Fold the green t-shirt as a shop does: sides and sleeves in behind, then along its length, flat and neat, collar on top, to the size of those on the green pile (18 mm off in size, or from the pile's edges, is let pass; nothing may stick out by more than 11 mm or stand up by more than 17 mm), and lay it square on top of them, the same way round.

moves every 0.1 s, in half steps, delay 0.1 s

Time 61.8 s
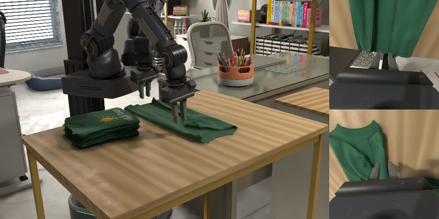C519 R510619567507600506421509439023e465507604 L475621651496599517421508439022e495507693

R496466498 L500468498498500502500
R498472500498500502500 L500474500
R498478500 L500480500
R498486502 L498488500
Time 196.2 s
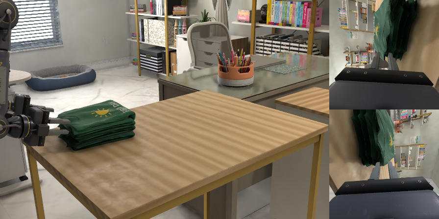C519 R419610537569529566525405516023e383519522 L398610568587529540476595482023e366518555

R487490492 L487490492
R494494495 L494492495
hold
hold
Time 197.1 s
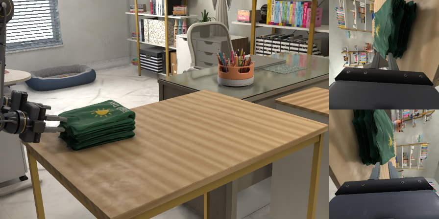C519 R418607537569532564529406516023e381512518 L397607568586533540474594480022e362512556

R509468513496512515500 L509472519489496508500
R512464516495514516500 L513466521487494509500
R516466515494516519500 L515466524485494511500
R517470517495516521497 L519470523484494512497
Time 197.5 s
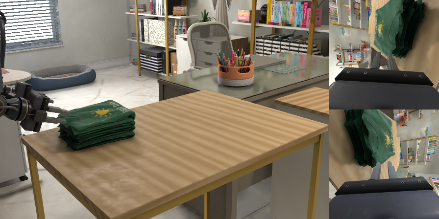C519 R420601540571542557540410516020e375497506 L399602572582541540469591471020e349499561

R521478519494510522500 L523476525485496513500
R526484518491504519500 L527482523486498515500
R531488519492500516500 L529488523489500515500e457476519
R531490519492498516497 L531490522489502515500
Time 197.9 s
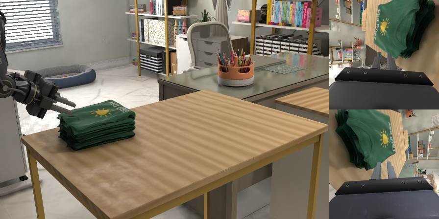C519 R426597544567554550554417517017e373489496 L405597577577553537461584461017e338491565

R537490520492496516500 L534490522489502515500
R540490521489496515500 L536490523492504516496
R540492521491498514500 L539492523492504516500
R538494522491498514500 L539492523489502515495
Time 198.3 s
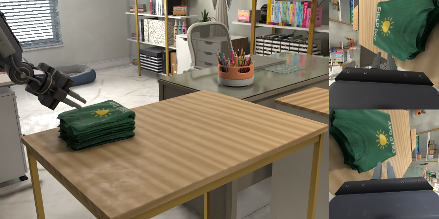C519 R433595548560564548561424523014e375488492 L411596581572562532453577457017e334489565

R543496521492498516500 L540492525489502515500
R543494521492496516497 L539494523492504516497
R540494521491496514500 L539496523492504516500
R537496520491496514496 L538498522491502514500
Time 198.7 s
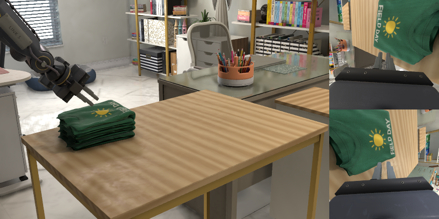C519 R441594552552573545569433529014e377489493 L420595587564572526443568453011e337489561

R535500521489498515500 L536498523492502516500
R537502520489498515500 L536500523491502519500
R535504521487498517500 L536502523491502519500
R534506520487498517500e520536537 L534506522491502519503
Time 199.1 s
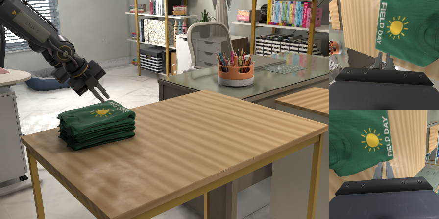C519 R451595558541582539575445536009e381495499 L429595592554582519434555449011e348495552

R535510521487498517500e524542540 L534510522491502519500
R534512522488496514503 L533514521491504519497e551550502
R535516521488496514503 L535516521491504519500
R534518520489498515497 L535518521491502519500
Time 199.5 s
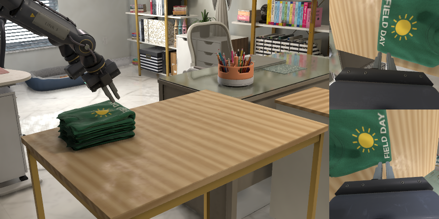C519 R458597562530590531580458543009e387503507 L437597597543590512426542448014e358505552

R532518516489498515500 L531518519493502518500
R529516516489498513500 L529518519493502515500
R523516515491498511500 L525516517494502512500
R519514513493498510495 L518514511495502511495
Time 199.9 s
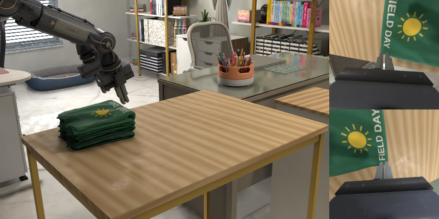C519 R465601566520595524583470547003e394515512 L444601601531595507421530447005e366517557

R514510509495498506500 L515510507496502508500
R508506504498500504500 L508506504496502505500
R501502502498500501500 L502502503
L500500500500500500500
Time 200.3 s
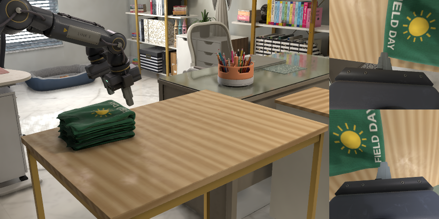C519 R468603568515597521584476548000e398521513 L447603603526597503418524447000e368523561

hold
hold
hold
R498502497 L496502498
R496506495 L496504498
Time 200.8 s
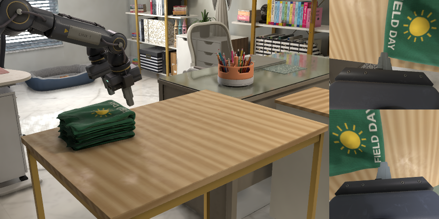C519 R468604568515597521584476548000e398521513 L447604603526596504418524447000e368524560

R496508495 L498506497503500500500
R498510497501500502500 L498508497
R498510497 L498510497
R499510498 L497512500
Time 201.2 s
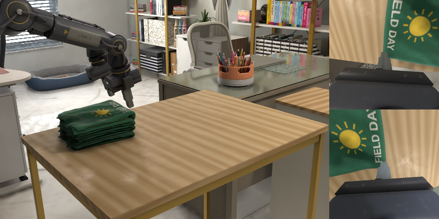C519 R468605568515597521584476548000e398521513 L447605603526596505418524448000e368524560

R497510500 L497512500
R497510500 L497512500
R497510500 L497510500
R499510498 L497510500
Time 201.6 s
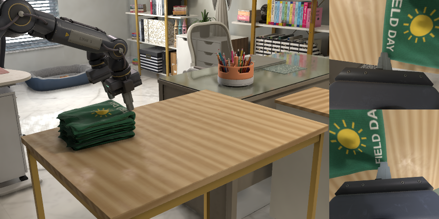C519 R468608567515597521584477548000e399522513 L447608603526597505418524448000e369525560

R499510498 L499510498
R497510500 L499510498
R497510500 L497508500
R497510500 L497510500
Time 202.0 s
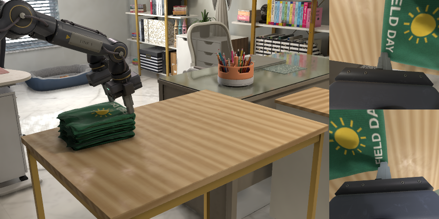C519 R468610568515597521584477548000e399523514 L447610603526597505418524448000e369526560

R499510498 L497510500
R499508498 L499510498
R499508498 L499508498
R497508500 L499508498
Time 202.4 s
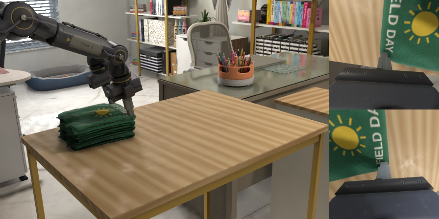C519 R468613568515597521584477548000e400525514 L447613603526597505418524448000e370527561

R497508500 L497508500
R498506497 L496508498
R498506497 L496506498
R499506498 L499506498
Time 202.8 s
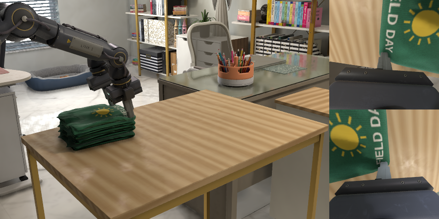C519 R468614568515597521584476548000e400525514 L447614603526596505418525448000e370528561

R499506498 L497508500
R499508498 L496508498
R499498498 L499498498
L499498498
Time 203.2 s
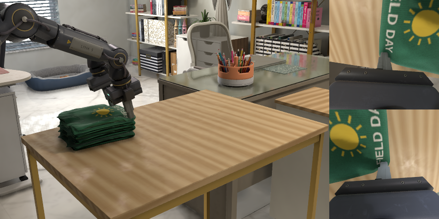C519 R468615568515597521584476548000e400526514 L447615603526596505418525448000e370528561

hold
hold
hold
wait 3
R496504498500500497500 L496504498497500500500
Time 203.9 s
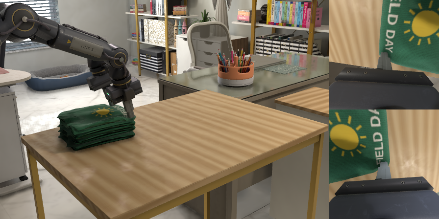C519 R468615568515597521584477548000e400525514 L447614603526596505418524448000e370528561

R495506496 L493508498
R496506498
R496506498 L496508498
hold
hold
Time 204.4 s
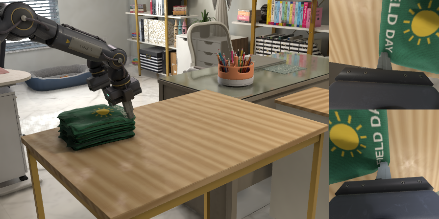C519 R468615568516596522584475548000e400525514 L447615603527596504419525447000e370528561

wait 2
R496502498 L496504498
R496496498 L496498498
R496488498 L496490498
R496480498 L496480498
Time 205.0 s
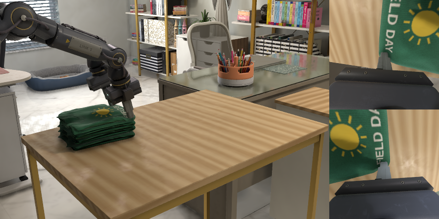C519 R468614567516596521584475548000e399524514 L447614603526596503418524447000e370528561

R498472501 L496472498
R498468504501500502500 L498468497499500498500
R498466507504500502500 L501466494496500498500
R493470508507500502500 L503470490493500498500
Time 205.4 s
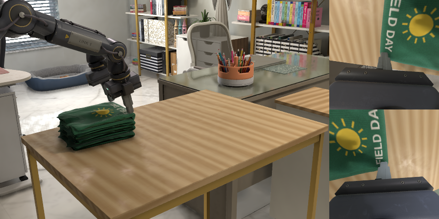C519 R467608568515596522584476548000e399522513 L447608602527596502419524447000e368524561

R489472513508500504500 L507474485492500496500
R486480518509500506500 L510478480491500494500
R485484521510500507500 L511484477490500493500
R485490521512500506500 L511490477490500493500
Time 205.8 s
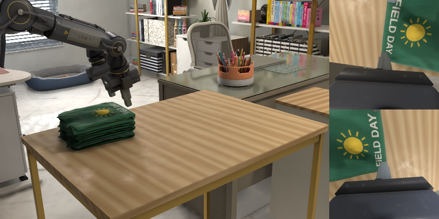C519 R466604571512595528585476547000e399520511 L449604599530595497419523446000e367523562

R487494517509500506500 L509496481491500494500
R489498513507500502500 L507498485492500496500
R493500508504500502500 L503500490
R494498505504500502500 L501498492
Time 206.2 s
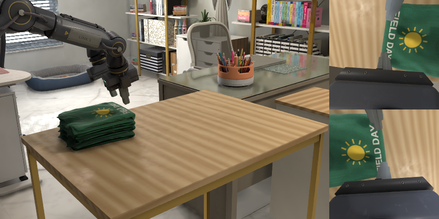C519 R463604575509594533586476545000e400520510 L451604596533594491420523444000e367522564

L501498494499500498500
hold
hold
hold
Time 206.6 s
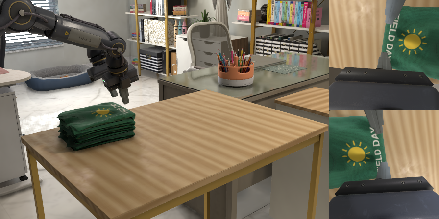C519 R463603575508594534586476545000e400520510 L451604595534594491420523444000e367522564

R500504500497500500500 L498502501501500502500
R503510500496500501500 L500508503
R504516502494498502500 L501516502502500503500
R503518500494498502500 L501518502504500505500
R500520500494498502500 L500520500503502508500
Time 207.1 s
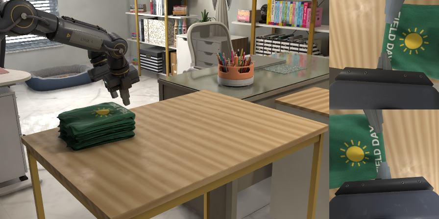C519 R464605576507595532586478546000e401523511 L451605596532594491420522444000e368524564

R500520500494500502500 L501520502502502506500
R500520500494500502500 L500520500502502506500
R500518500494500499500 L500516500502500506500
R499514498494498499500 L499514498501500504500
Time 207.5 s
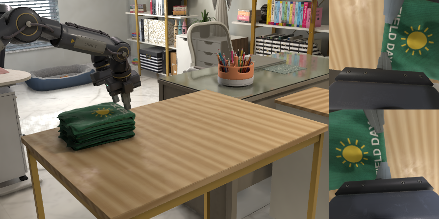C519 R464611576505596527586482547000e403529514 L452610596527596493418519446000e370531564

R497512500 L497514500501500504500
R499512498498500501500 L497512500
R499510498 L497510500
R499510498 L498510497
